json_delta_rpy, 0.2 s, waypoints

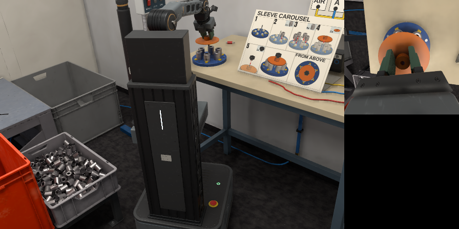R 382 -79 985, 41 -10 -90, -25 -97 0, 31. Base. Camera -1342 -443 1543, 82 29 -50, 28 -96 -9

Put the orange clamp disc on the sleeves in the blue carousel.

{"arm": {"position": {"x": 2.4, "y": -4.3, "z": -6.1}, "rotation": {"roll": -0.1, "pitch": 0.0, "yaw": -0.1}, "grip": 0.00}}
